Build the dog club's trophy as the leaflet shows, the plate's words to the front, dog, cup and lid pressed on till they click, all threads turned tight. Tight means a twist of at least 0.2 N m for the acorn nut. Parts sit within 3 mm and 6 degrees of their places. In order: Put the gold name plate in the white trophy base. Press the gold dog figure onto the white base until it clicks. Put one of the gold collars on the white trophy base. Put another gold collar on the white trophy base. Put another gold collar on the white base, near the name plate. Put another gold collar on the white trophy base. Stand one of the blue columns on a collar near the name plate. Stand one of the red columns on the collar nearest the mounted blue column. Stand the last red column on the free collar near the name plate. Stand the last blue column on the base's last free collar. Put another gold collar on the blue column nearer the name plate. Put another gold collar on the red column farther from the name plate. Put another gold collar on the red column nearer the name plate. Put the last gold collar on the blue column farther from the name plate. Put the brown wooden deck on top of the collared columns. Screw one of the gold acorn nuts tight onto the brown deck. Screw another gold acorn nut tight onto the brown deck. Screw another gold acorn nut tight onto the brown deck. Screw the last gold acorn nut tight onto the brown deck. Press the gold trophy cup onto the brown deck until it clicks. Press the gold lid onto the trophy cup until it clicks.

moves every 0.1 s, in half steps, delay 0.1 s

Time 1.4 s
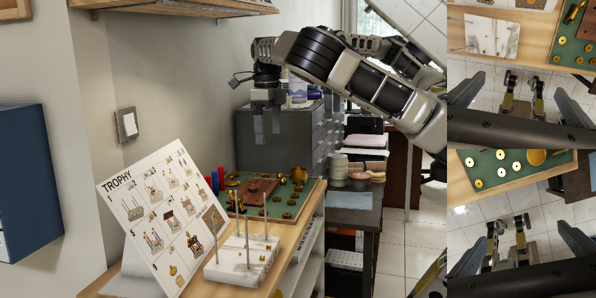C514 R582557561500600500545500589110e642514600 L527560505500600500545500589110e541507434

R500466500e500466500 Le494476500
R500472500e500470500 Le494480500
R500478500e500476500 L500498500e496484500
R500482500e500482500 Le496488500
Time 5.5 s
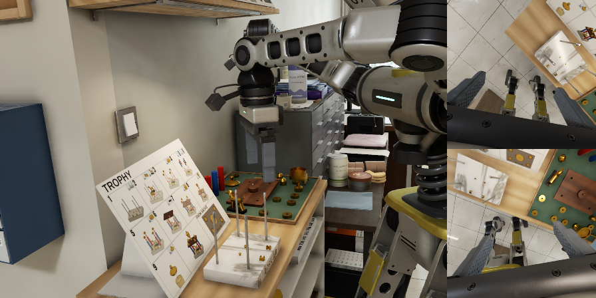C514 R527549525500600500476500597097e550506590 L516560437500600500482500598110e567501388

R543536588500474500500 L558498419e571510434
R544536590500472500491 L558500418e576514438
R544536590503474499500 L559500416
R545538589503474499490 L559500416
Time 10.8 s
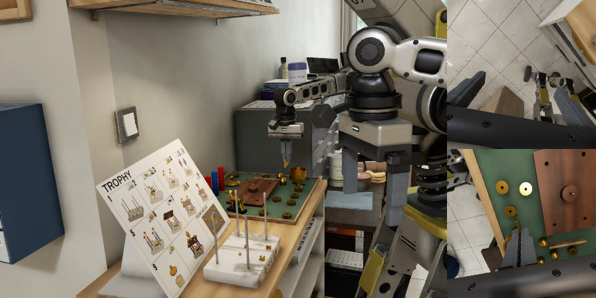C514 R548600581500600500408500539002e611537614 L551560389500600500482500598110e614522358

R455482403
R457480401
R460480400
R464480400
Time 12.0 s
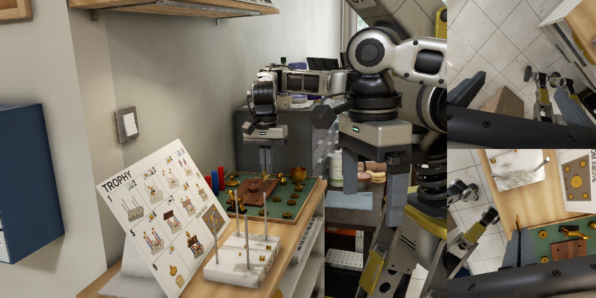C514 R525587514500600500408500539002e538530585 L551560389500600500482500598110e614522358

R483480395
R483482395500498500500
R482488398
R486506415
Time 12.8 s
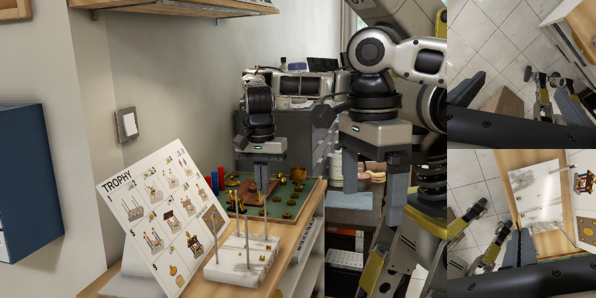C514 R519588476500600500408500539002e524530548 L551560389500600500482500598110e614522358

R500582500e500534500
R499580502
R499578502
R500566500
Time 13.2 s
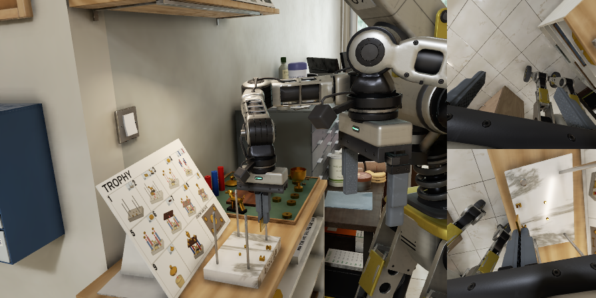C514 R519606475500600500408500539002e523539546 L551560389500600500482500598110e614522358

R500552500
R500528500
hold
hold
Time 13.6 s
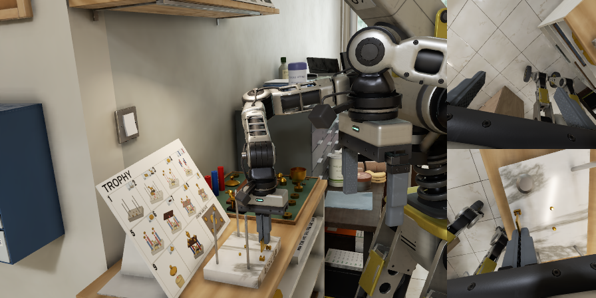C514 R519618475500600500408500539002e524545545 L550560389500600500482500598110e614522358

hold
hold
R499500502503500499500
R499502502505500498500
R502502501508500497500
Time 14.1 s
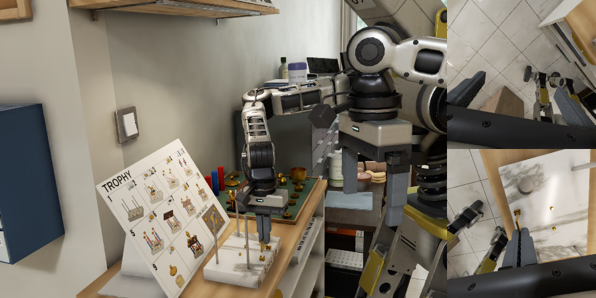C514 R519617476501600501408500539002e524545545 L551560389500600500482500598110e614522358

R502502501510500495500
R502502501510498495500
R500504500510500497500
R500508500507500498500
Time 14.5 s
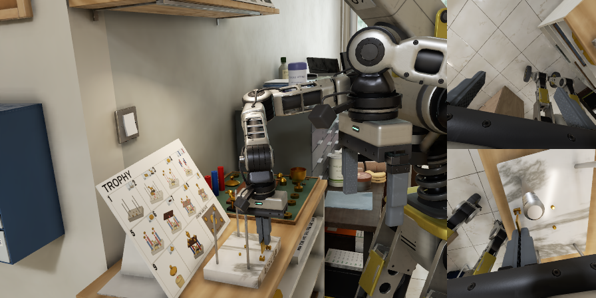C514 R519618476504600508408500538002e524545541 L550560389500600500482500598110e614522358

R500512500
R500512500
R499510497497500501500
R499506497495500502500
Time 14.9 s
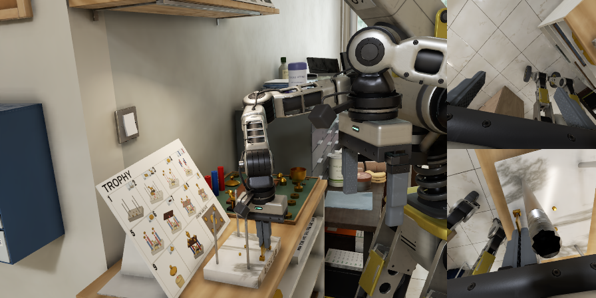C514 R519620476504599510408500538002e524546539 L550560389500600500482500598110e614522358

R500504500492500503500
R500502500492500503500
R500502500492500503500
R500504500493500502500
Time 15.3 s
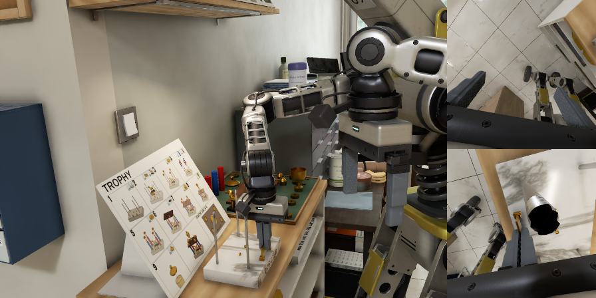C514 R519621475502600505408500538002e524547541 L551560389500600500482500598110e614522358

R501504503493500502500
R501504503493500502500
R502504501495500502500
hold
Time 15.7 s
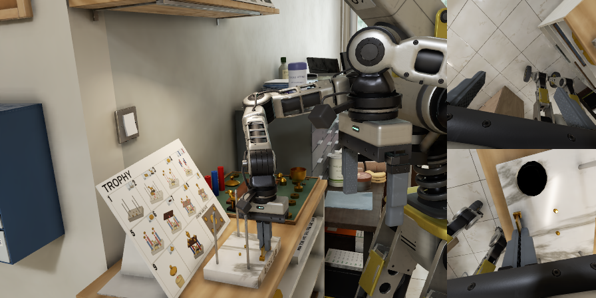C514 R519622476500600500408500538002e524548545 L551560389500600500482500598110e614522358

hold
hold
R499500502500500500515
Re499494497
hold
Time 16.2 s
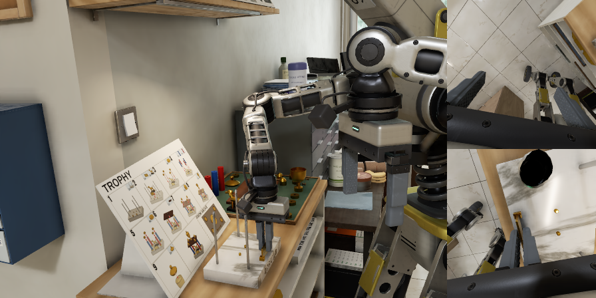C514 R519622476500600499408500538017e524548545 L551560389500600500482500598110e614522358

hold
R500490500
R500468500
R499440502
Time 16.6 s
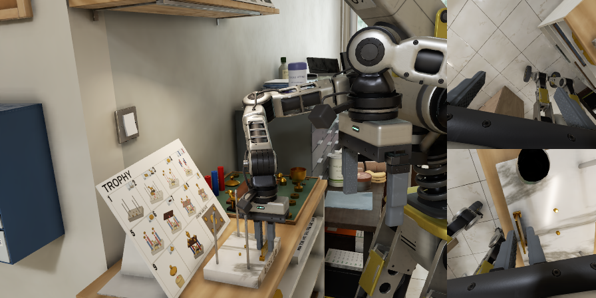C514 R519622476500600499408500538017e524547545 L550560389500600500482500598110e614522358

R499414504500504500500
R497402514500510500500e498446521
R494402532500520500500e502444537 Le500500500
R490412554500534500506e510452558
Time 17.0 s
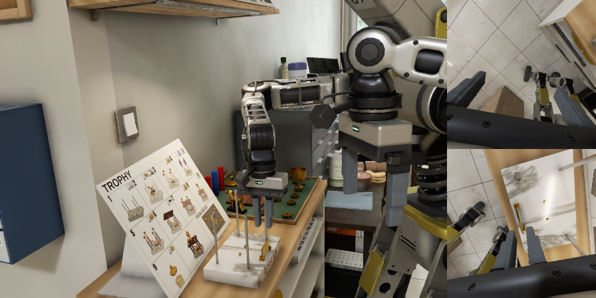C514 R519605477499600499409500541017e524538549 L551560389500600500482500598110e614522358

R486428574501548498500e516464573
R483448588501558498506e523476582
R481464598501564498500e531480585
R479480601501566498504
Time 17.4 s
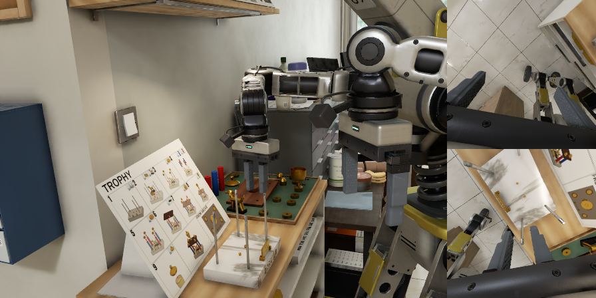C514 R516588492499600499428500569029e527530564 L550560389500600500482500598110e614522358

R479492601500568500500
R481504602502568501500
R481516602502566501500
R479528601501566498500
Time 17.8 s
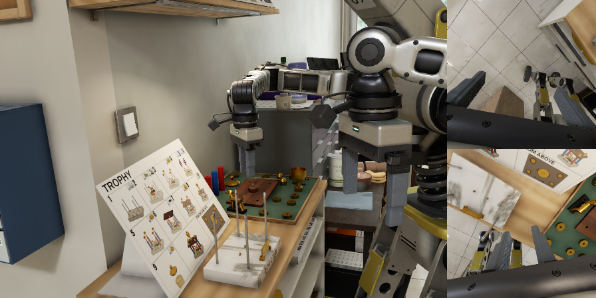C514 R512586515499600499472500596033e536529583 L551560389500600500482500598110e614522358

R481540598501564498500
R480546595500562500500e549514550
R480550593500562500500
R482550590502558501500
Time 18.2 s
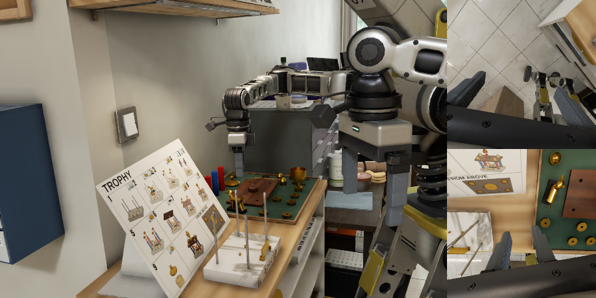C514 R507594536500600500520500598033e548533596 L550560389500600500482500598110e614522358

R484548584502554501500
R488542564500542500500
R494538536500524500500
R496528516
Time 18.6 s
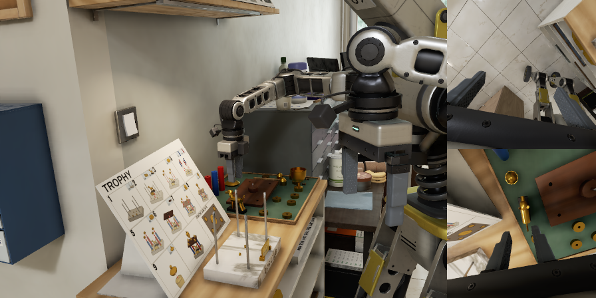C514 R504604554500600500557500582033e556537602 L551560389500600500482500598110e614522358

R499512504500502500500
hold
hold
R501518498
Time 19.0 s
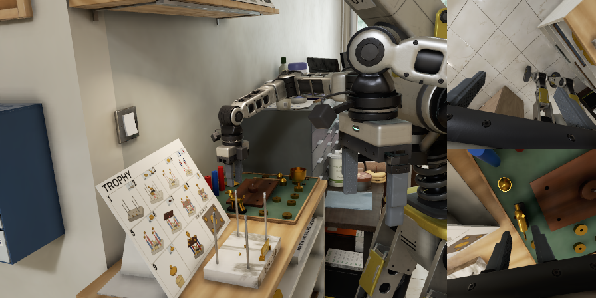C514 R504608556500600500560500580033e556538603 L551560389500600500482500598110e614522358

R503538499500498500500
R502556501
R500562500
R500554500e488510491
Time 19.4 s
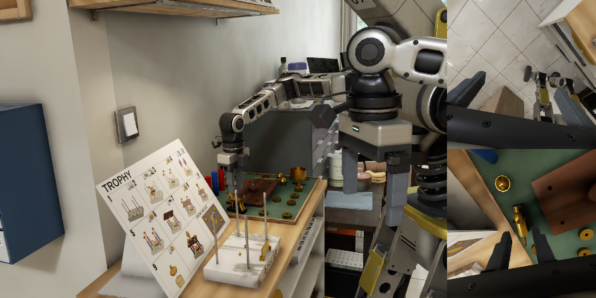C514 R504615556500600500560500580033e555540602 L551560389500600500482500598110e614522358

R500538500
R500518500
hold
R500500500
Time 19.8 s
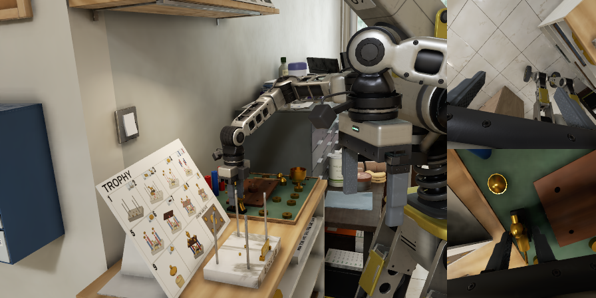C514 R504624556500600500560500580033e553542601 L551560389500600500482500598110e614522358

R500500500500498500467
hold
hold
hold
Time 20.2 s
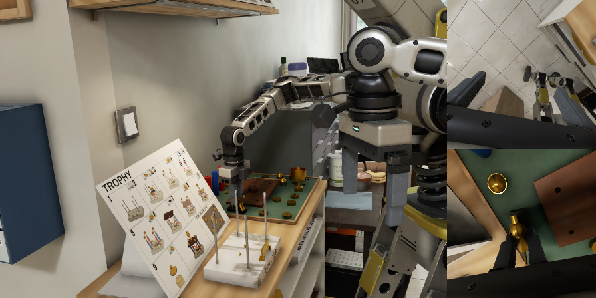C514 R504624556500600500559500581017e553542601 L551560389500600500482500598110e614522358

R498496499
R498480499
R499460497
R501450486500492500500
R502448473500480500500
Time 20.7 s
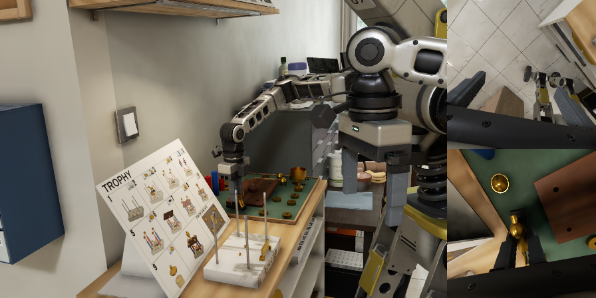C514 R504620556500600500559500581017e554540601 L550560389500600500482500598110e614522358

R501448460500470500500
R500448451500466500500
R502448447500464500500
R502448447500464500500e472480478
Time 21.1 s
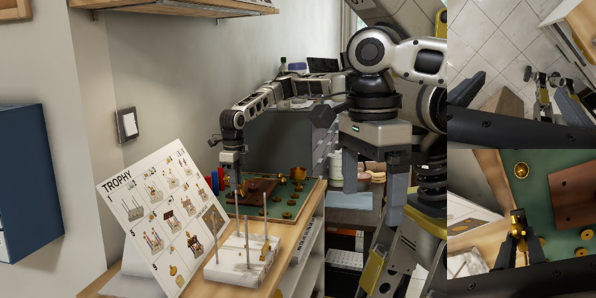C514 R504609548500600500542500591017e552538600 L551560389500600500482500598110e614522358

R502448447500464500500e472478474
R502448447500462500500e471480471
R502450447500462500500e472482472
R502450447500464500500
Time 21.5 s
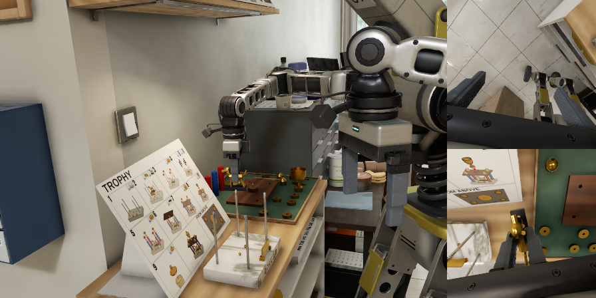C514 R504597536499600500514500599017e546534594 L551560389500600500482500598110e614522358

R502452447500464500500
R502456447500464500500
R500462446500464500500
R502468447500462500500
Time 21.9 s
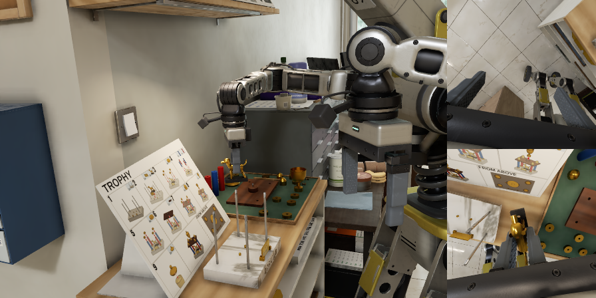C514 R505587524499600500487500599017e540530587 L551560389500600500482500598110e614522358

R501474449500462500500
R501478449500464500500
R500482446500464500500e476486456
R502488447500464500500e478488457
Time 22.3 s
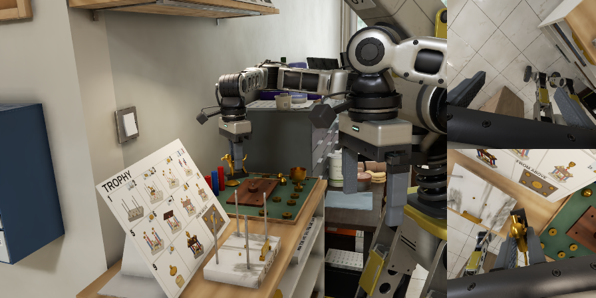C514 R505581513499600500459500591017e534527579 L551560389500600500482500598110e614522358

R502492447498464499500e480494458
R502494447498464499500e481496456
R502498447500462500500
R502504447500462500500
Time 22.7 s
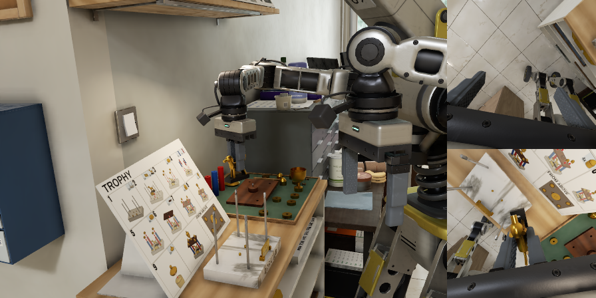C514 R505579501500600500436500577017e529525569 L550560389500600500482500598110e614522358

R501514449500464500500
R500528451499466502500
R501548453499468502500
R502566458500472500500
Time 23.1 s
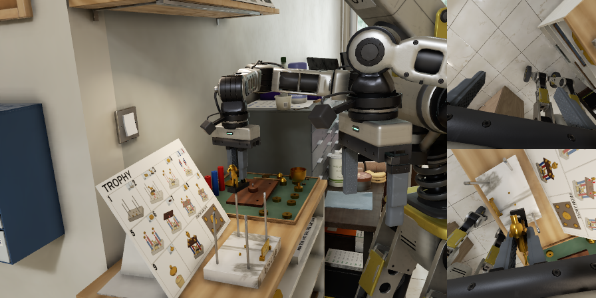C514 R505582490500600500417500556017e526527559 L551560389500600500482500598110e614522358

R502578468500478500500
R502584479500484500500e495536479
R501584487497490501500e498536484
R498578493e499538487
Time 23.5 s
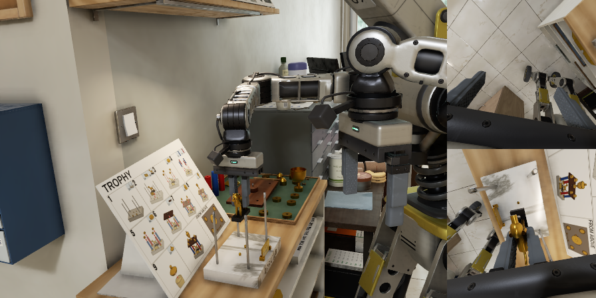C514 R506598482500600500409500540017e524535551 L550560389500600500482500598110e614522358

R500566496500498500500e501536492
R501550498e500526489
R502528501
hold
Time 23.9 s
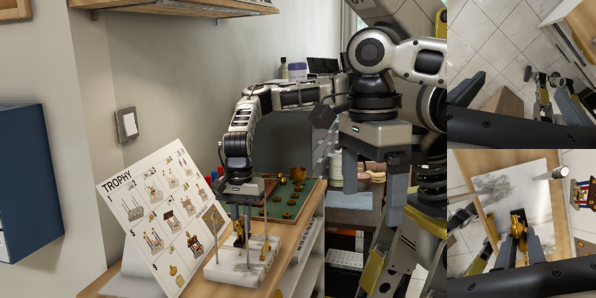C514 R506613481500600500408500538017e524542549 L551560389500600500482500598110e614522358

hold
hold
R497510501499500497500
R497520503
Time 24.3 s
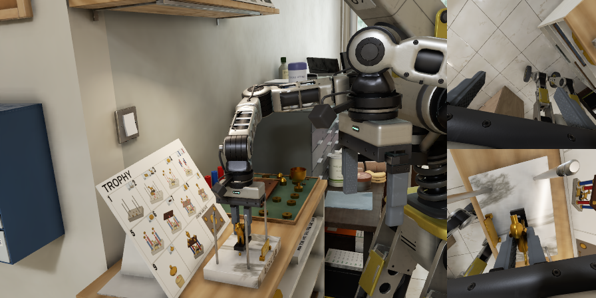C514 R506614481500600500408500538017e524543549 L550560389500600500482500598110e614522358

R499522504499498497500
R499520502
R500520500
R500518500
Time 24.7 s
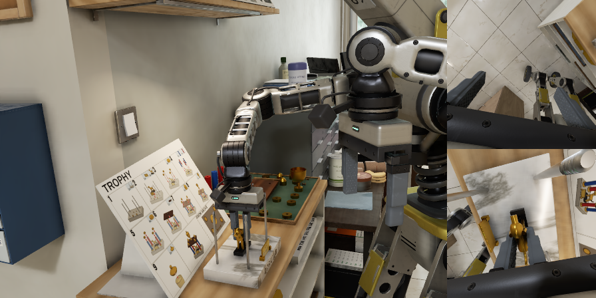C514 R505618482502600499407502537017e524546549 L551560389500600500482500598110e614522358

R500518500
R499516502
R499506502
R499496502
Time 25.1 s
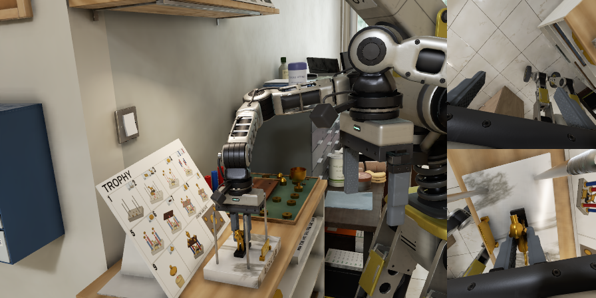C514 R505619482501600499407501538017e524546549 L551560389500600500482500598110e614522358

R499494502
hold
hold
hold
R499494502500500500514
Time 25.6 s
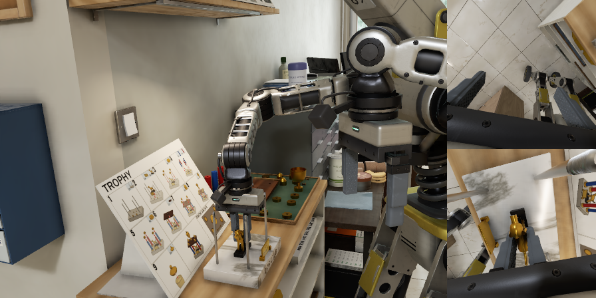C514 R505619482501600499407501538017e524546549 L550560389500600500482500598110e614522358

hold
hold
hold
R501496498
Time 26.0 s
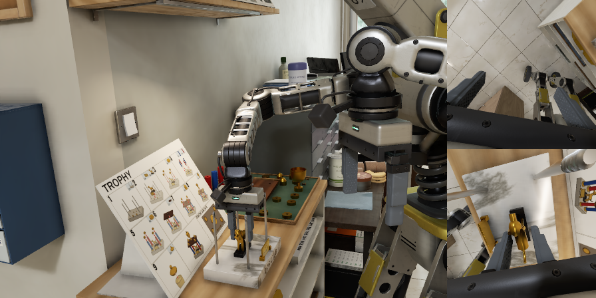C514 R505618482501600499407501538031e524545549 L550560389500600500482500598110e614522358

R500478500
R500454500
R500426506e499458514
R499406513501498498500e499446519
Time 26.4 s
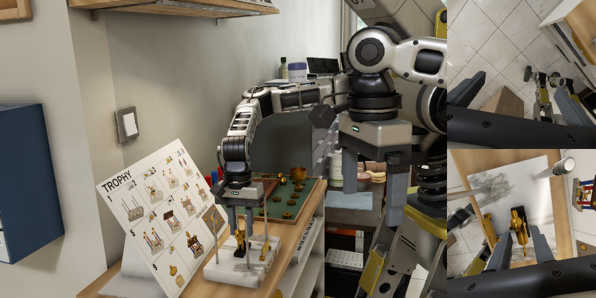C514 R505613482501600499407501538031e524543550 L550560389500600500482500598110e614522358

R500404532503494499500e505448532 Le502494501
R502414555504490500503e511456549
R501438580505486498500e517466565
R500462599507484498500
